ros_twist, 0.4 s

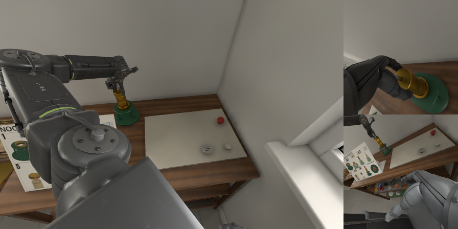R 204 -28 1015, -79 44 -42, 60 70 -39, 81, tips 13 -10 103, 18 89 104, 3 89 105, -11 90 102, -24 88 86. L 277 709 1024, -1 0 -100, 17 -98 0, 59, tips 13 -3 105, 20 -75 105, 6 -75 106, -8 -34 55, -18 -32 50. Base. Head 50 47. Camera 102 63 1501, 43 52 -73, 77 -64 0

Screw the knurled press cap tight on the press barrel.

right_twist: {linear: {x: 0.000, y: 0.000, z: 0.000}, angular: {x: 0.00, y: 0.00, z: 0.00}}
right_gripper: {position: 0.081}
right_thumb: {thumb_x: 0.000, thumb_y: 0.000, thumb_z: 0.000}
right_index: {index_x: 0.000, index_y: 0.000, index_z: 0.000}
right_middle: {middle_x: 0.000, middle_y: 0.000, middle_z: 0.000}
right_ring: {ring_x: 0.000, ring_y: 0.000, ring_z: 0.000}
right_little: {little_x: 0.000, little_y: 0.000, little_z: 0.000}
left_twist: {linear: {x: -0.001, y: -0.001, z: 0.000}, angular: {x: 0.00, y: 0.01, z: -0.16}}
left_gripper: {position: 0.041}
left_thumb: {thumb_x: 0.000, thumb_y: -0.008, thumb_z: 0.000}
left_index: {index_x: 0.000, index_y: 0.007, index_z: 0.000}
left_middle: {middle_x: 0.000, middle_y: 0.006, middle_z: -0.002}
left_ring: {ring_x: 0.000, ring_y: 0.000, ring_z: 0.000}
left_little: {little_x: 0.000, little_y: 0.000, little_z: 0.000}
cmd_vel: {linear: {x: 0.000, y: 0.000}, angular: {z: 0.000}}
head: {pan: 0.00, tilt: 0.00}
